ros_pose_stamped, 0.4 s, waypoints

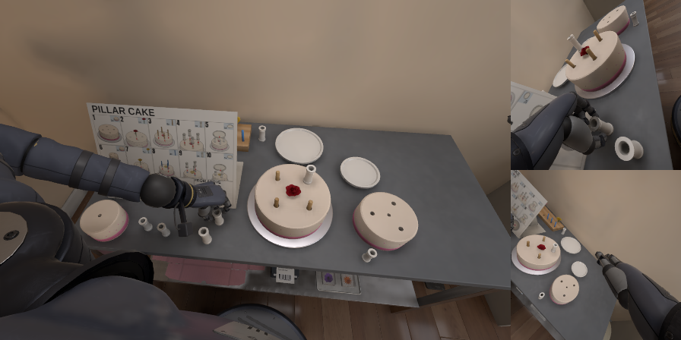R 444 -263 415, 0 1 -100, 83 56 1, 29, tips 55 104 74, 27 143 97, 4 154 102, -18 145 98, -40 123 85. L 347 261 48, 0 0 -100, -82 57 0, 17, tips 15 -24 124, 15 -69 126, 6 -44 74, -10 -40 66, -21 -39 59. Base. Head 25 53. Camera 117 32 664, 55 26 -80, 42 -91 0
right_pose: {position: {x: 0.4443, y: -0.2628, z: 0.4145}, orientation: {x: -0.467, y: -0.884, z: -0.007, w: 0.002}}
right_gripper: {position: 0.0295}
right_thumb: {thumb_x: 0.0555, thumb_y: 0.1039, thumb_z: 0.0744}
right_index: {index_x: 0.0265, index_y: 0.1431, index_z: 0.0970}
right_middle: {middle_x: 0.0041, middle_y: 0.1537, middle_z: 0.1019}
right_ring: {ring_x: -0.0176, ring_y: 0.1447, ring_z: 0.0977}
right_little: {little_x: -0.0402, little_y: 0.1228, little_z: 0.0850}
left_pose: {position: {x: 0.3472, y: 0.2608, z: 0.0477}, orientation: {x: -0.463, y: 0.886, z: 0.000, w: 0.002}}
left_gripper: {position: 0.0172}
left_thumb: {thumb_x: 0.0153, thumb_y: -0.0241, thumb_z: 0.1243}
left_index: {index_x: 0.0154, index_y: -0.0686, index_z: 0.1255}
left_middle: {middle_x: 0.0061, middle_y: -0.0439, middle_z: 0.0740}
left_ring: {ring_x: -0.0096, ring_y: -0.0399, ring_z: 0.0663}
left_little: {little_x: -0.0210, little_y: -0.0395, little_z: 0.0594}
base: {forward: 0.0000, left: 0.0000, turn_left: 0.000}
head: {pan: 0.437, tilt: 0.923}

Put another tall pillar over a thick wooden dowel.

right_pose: {position: {x: 0.4443, y: -0.2630, z: 0.4144}, orientation: {x: -0.467, y: -0.884, z: -0.007, w: 0.002}}
right_gripper: {position: 0.0301}
right_thumb: {thumb_x: 0.0559, thumb_y: 0.1037, thumb_z: 0.0744}
right_index: {index_x: 0.0265, index_y: 0.1432, index_z: 0.0969}
right_ring: {ring_x: -0.0174, ring_y: 0.1448, ring_z: 0.0978}
right_little: {little_x: -0.0401, little_y: 0.1226, little_z: 0.0851}
left_pose: {position: {x: 0.3471, y: 0.2607, z: 0.0480}, orientation: {x: -0.463, y: 0.886, z: 0.000, w: 0.002}}
left_gripper: {position: 0.0080}
left_thumb: {thumb_x: 0.0154, thumb_y: -0.0301, thumb_z: 0.1243}
left_index: {index_x: 0.0155, index_y: -0.0598, index_z: 0.1256}
left_middle: {middle_x: 0.0057, middle_y: -0.0433, middle_z: 0.0735}
left_ring: {ring_x: -0.0097, ring_y: -0.0398, ring_z: 0.0662}
left_little: {little_x: -0.0217, little_y: -0.0395, little_z: 0.0596}
